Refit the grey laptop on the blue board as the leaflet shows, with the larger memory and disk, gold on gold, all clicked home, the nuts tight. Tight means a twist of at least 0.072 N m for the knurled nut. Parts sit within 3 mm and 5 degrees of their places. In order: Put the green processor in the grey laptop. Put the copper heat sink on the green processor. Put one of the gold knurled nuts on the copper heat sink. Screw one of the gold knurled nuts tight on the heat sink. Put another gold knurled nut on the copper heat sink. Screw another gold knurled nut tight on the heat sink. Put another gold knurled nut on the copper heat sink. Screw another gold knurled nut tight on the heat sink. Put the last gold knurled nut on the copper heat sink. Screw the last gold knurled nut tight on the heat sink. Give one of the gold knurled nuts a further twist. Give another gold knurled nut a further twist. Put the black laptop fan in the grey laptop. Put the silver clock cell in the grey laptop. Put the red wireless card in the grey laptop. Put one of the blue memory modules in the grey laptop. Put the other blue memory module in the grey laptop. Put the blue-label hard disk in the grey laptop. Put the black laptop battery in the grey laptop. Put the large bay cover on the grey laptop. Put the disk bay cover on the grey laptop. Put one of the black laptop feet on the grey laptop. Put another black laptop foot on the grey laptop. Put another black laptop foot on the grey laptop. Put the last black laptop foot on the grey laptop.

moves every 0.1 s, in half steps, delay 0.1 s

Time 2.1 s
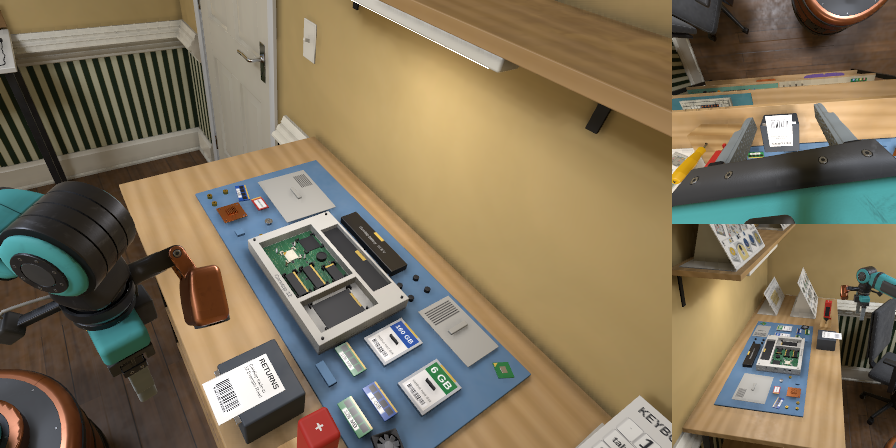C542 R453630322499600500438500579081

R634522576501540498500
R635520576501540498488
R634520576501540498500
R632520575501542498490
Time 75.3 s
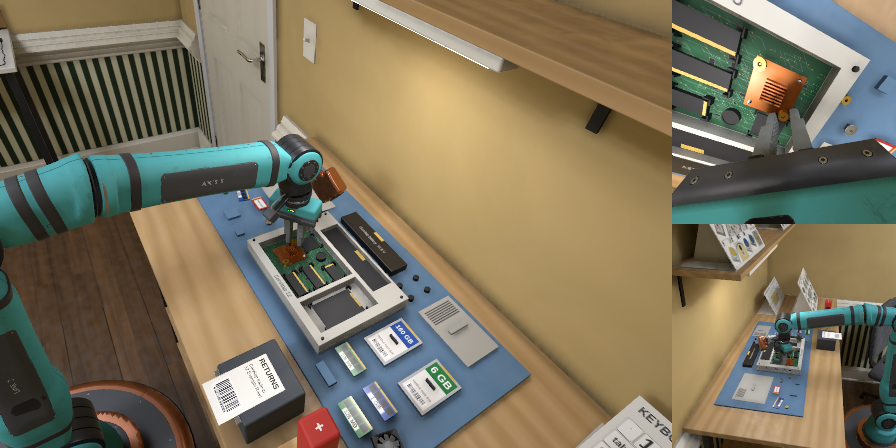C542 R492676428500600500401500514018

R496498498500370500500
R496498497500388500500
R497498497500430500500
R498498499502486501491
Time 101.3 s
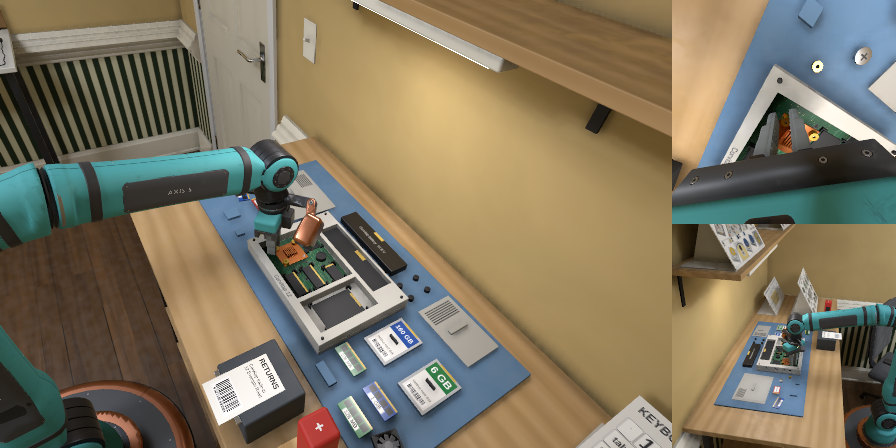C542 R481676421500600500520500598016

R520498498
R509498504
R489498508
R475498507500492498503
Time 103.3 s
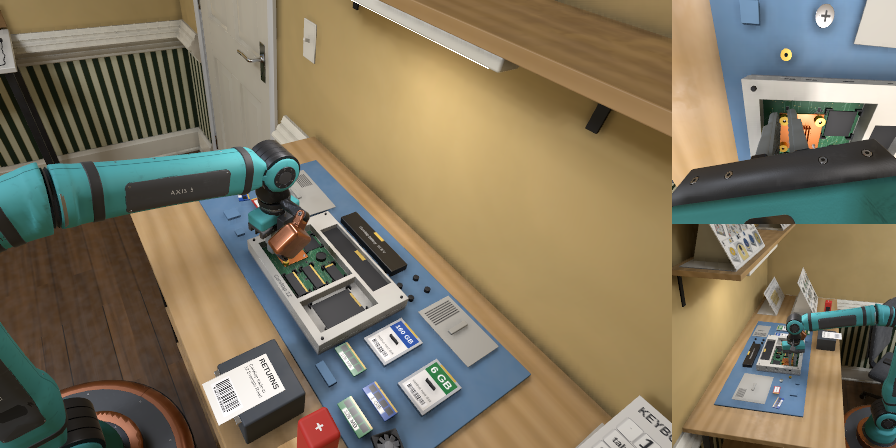C542 R481676422500600500578499563012

R498498499499542502500
R498498499499518502500
hold
hold
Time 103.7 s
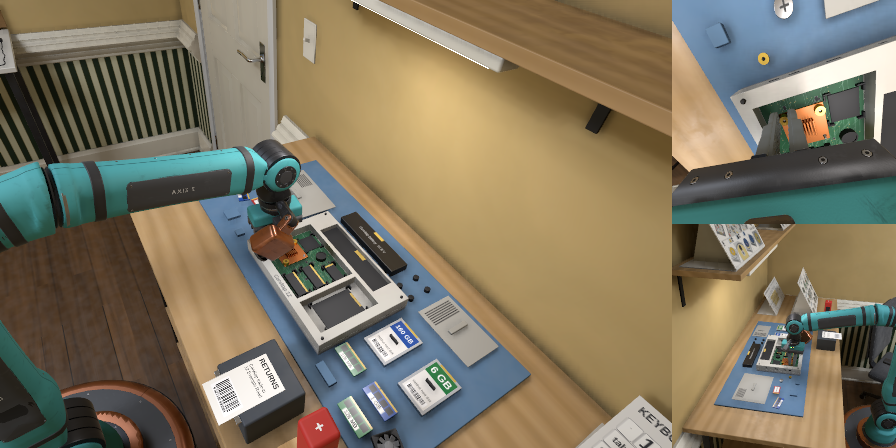C542 R481676422500600500588500547012

R496496498500494500510
R496496498500456500506
R496498498500414500500
R497498498500382500500
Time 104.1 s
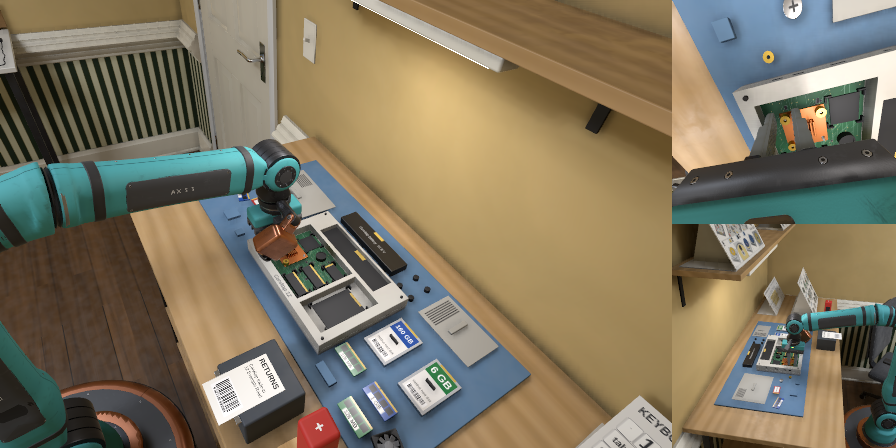C542 R481676421500600500575500566018

R495498496500372500500
R496498495500370500500
R497498495500372500500
R499498496502372500500
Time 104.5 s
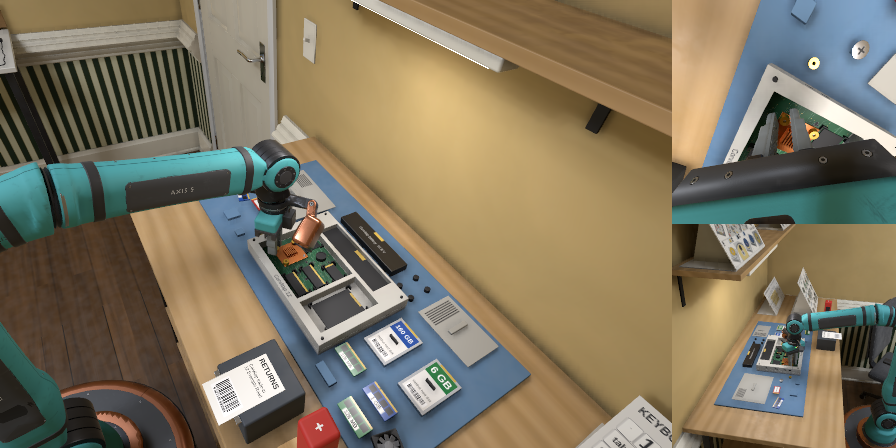C542 R481676421500600500505500600018

R500498496502372500500
R499498496502384498500
R499498496501426498500
R499496497500478500490
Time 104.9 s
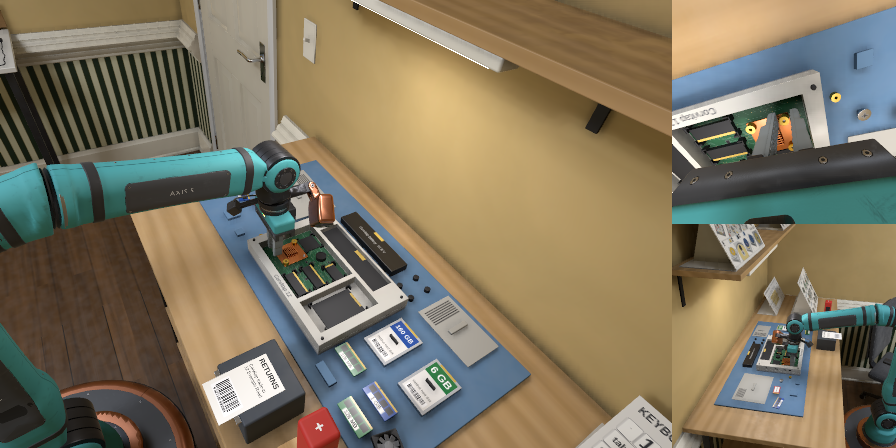C542 R481676420500600500440500580018

R498496499500538500500
R497498500500580500500
R497498501500604500500
R497498501500612500495
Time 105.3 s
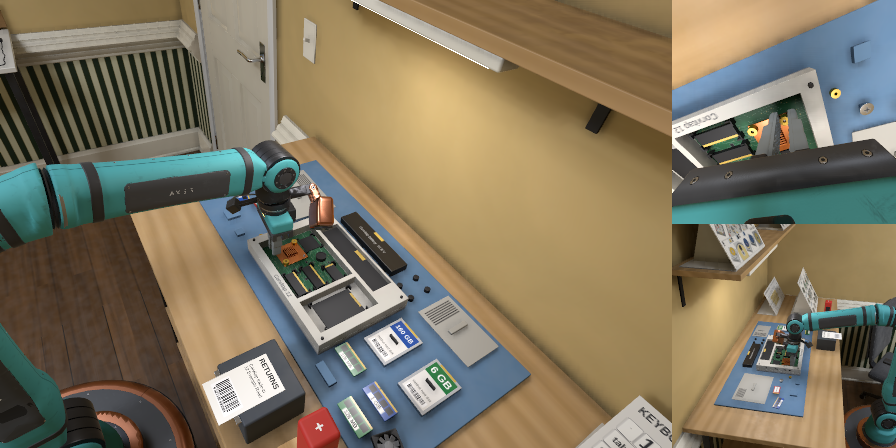C542 R481676421500600500472500596012

R499498502500614500500
R500498502500614500500
R500498502500614500500
R500498500498606500500
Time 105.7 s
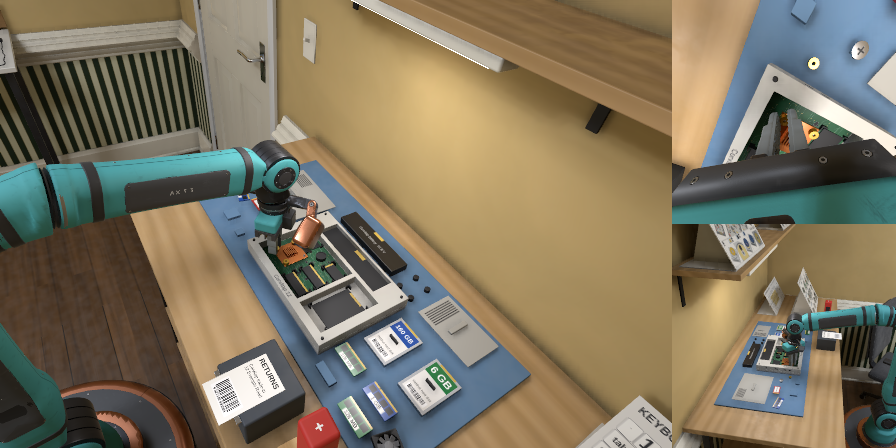C542 R481676421500600501541499591012

R500498500498582501500
R499498498500552500500
R499498498500526500500
hold
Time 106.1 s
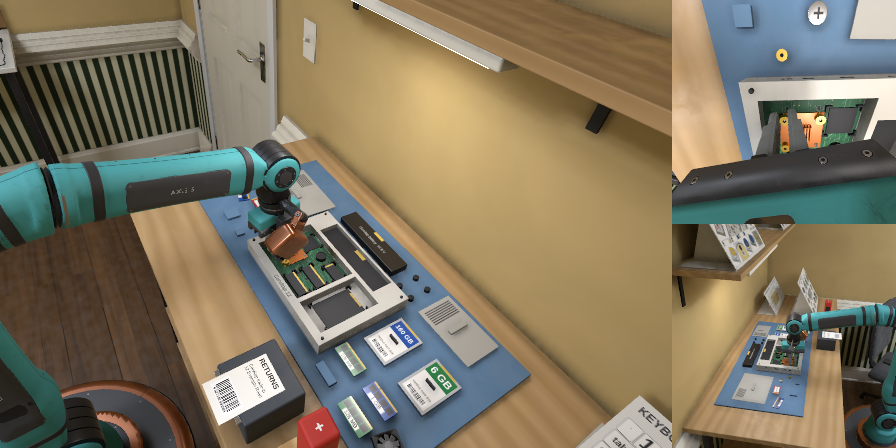C542 R481676422500600501573500569012

hold
hold
R499498499500500500510
R499498499500500500507
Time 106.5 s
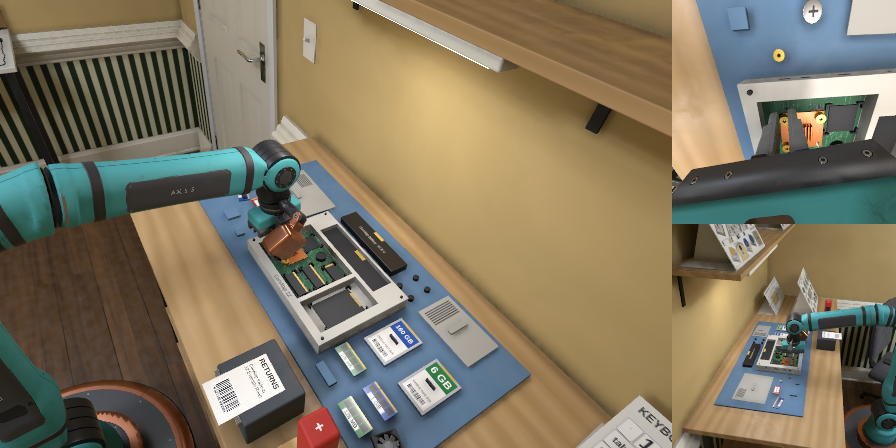C542 R481676422500600500574500568022

hold
hold
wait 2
R499476499
R494456503
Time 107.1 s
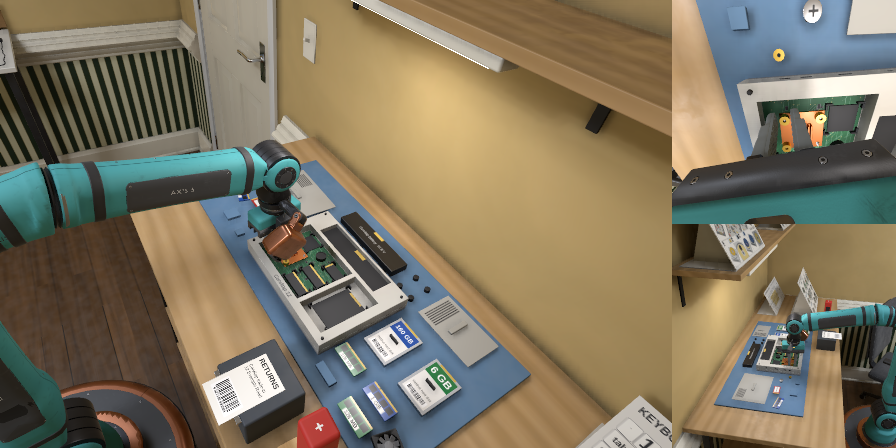C542 R481675422500600500574500568019

R478448523
R464456548500498500503
R452476564
R452492567
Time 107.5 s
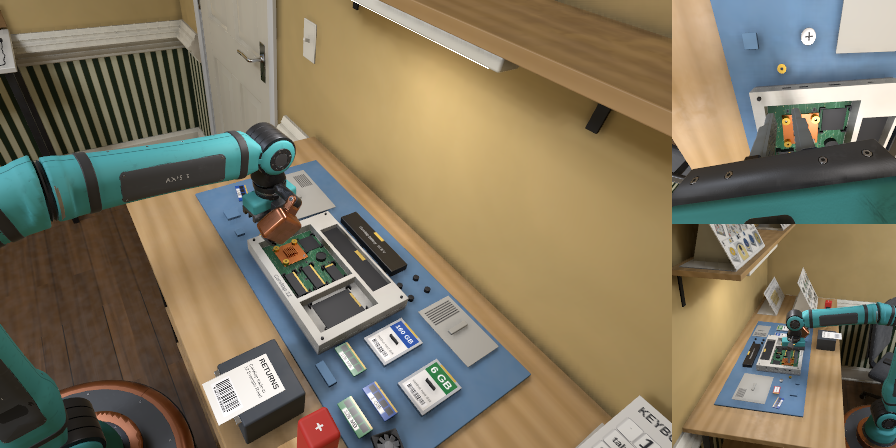C542 R476668428500600500573500568022

R461508551500500500500
R474514533
R486512515
hold
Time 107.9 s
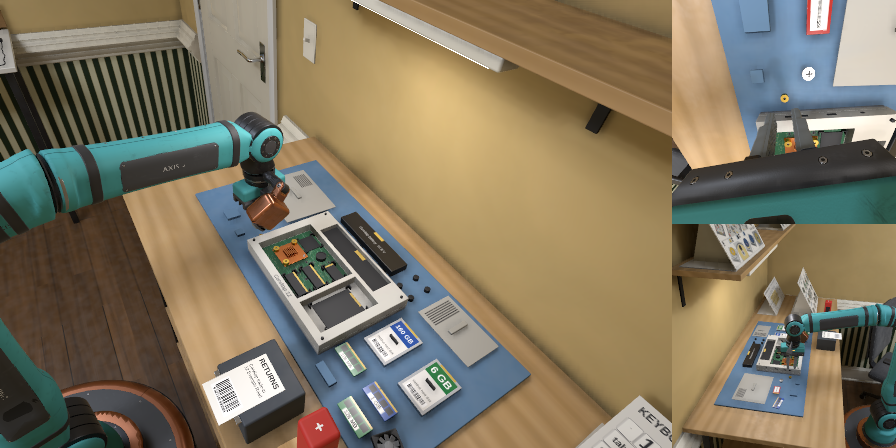C542 R471670436500600500573500568022

hold
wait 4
R500498497
hold
hold
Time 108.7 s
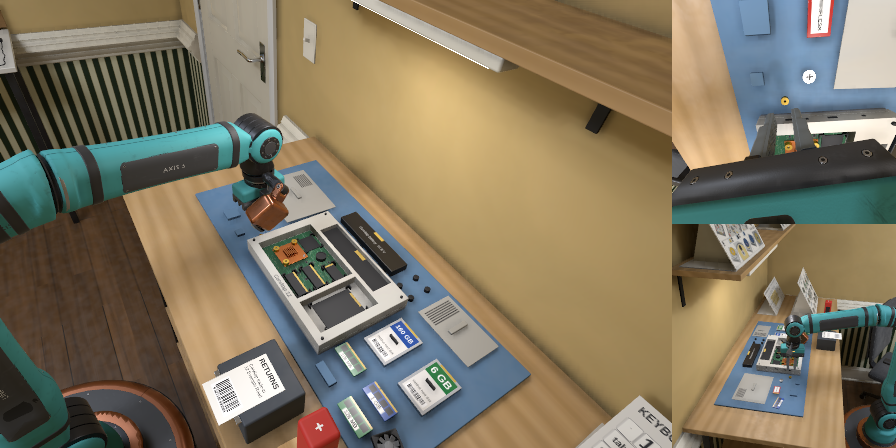C542 R471670436500600500573500568022

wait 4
R500516503
R500534506
R499550504
R497550503
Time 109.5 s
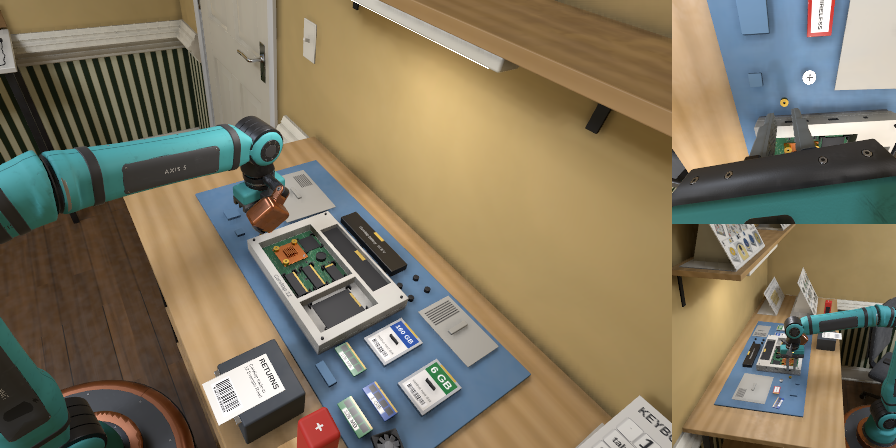C542 R471674436500600500573500568022

R497542500
R499530499
R499518499
R499508499
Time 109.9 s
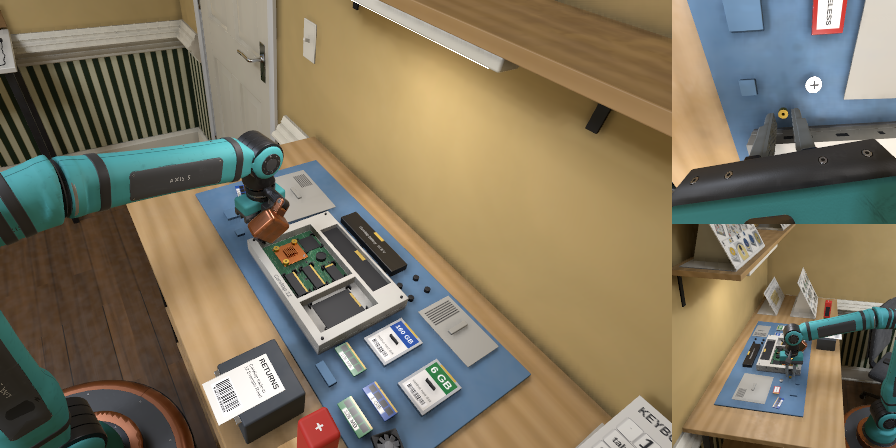C542 R471681437500600500573500568022

R499502499
hold
hold
hold
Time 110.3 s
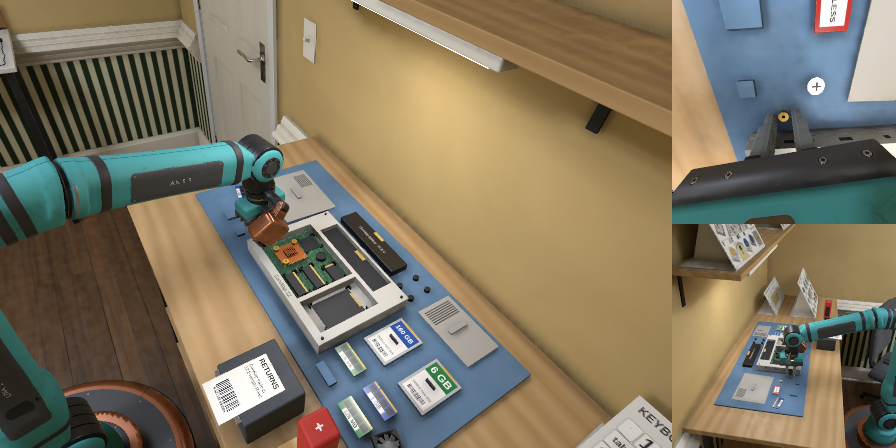C542 R471682437500600500573500568022

R499498499500500500488
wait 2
R499498499500500500497
R499498499500500500497
R499498499500500500497
R499496499500500500497
